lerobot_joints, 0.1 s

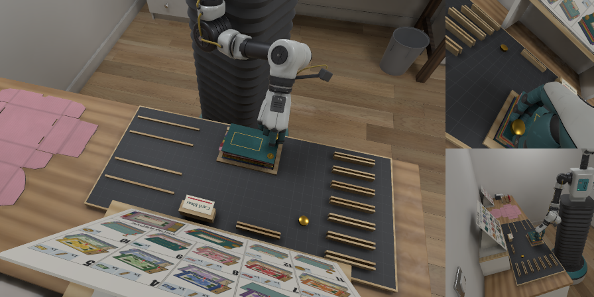R joints 1 10 106 -23 -89 60, 403 -365 72, 1 0 -100, 47 -88 0, 15, tips 6 29 124, 25 56 125, 6 62 125, -10 42 56, -22 42 51. Torso joints 428. Base. Camera 600 -789 725, -37 38 -85, 75 66 -3
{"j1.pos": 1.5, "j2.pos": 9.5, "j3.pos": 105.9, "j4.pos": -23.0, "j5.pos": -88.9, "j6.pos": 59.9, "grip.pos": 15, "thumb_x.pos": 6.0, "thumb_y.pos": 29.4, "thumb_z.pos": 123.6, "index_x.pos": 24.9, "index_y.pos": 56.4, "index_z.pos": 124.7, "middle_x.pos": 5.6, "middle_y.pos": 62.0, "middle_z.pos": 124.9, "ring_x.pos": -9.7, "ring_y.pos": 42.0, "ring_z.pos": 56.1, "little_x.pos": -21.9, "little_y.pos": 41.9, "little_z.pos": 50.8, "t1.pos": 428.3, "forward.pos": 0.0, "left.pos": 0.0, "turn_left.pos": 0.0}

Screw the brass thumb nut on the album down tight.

{"j1.pos": 1.6, "j2.pos": 9.6, "j3.pos": 105.9, "j4.pos": -22.9, "j5.pos": -89.5, "j6.pos": 60.0, "grip.pos": 24, "thumb_x.pos": 7.0, "thumb_y.pos": 25.4, "thumb_z.pos": 123.6, "index_x.pos": 24.9, "index_y.pos": 62.4, "index_z.pos": 124.7, "middle_x.pos": 5.6, "middle_y.pos": 67.0, "middle_z.pos": 124.9, "ring_x.pos": -10.6, "ring_y.pos": 41.9, "ring_z.pos": 56.3, "little_x.pos": -21.6, "little_y.pos": 41.9, "little_z.pos": 50.7, "t1.pos": 428.2, "forward.pos": -0.1, "left.pos": 0.0, "turn_left.pos": 0.0}
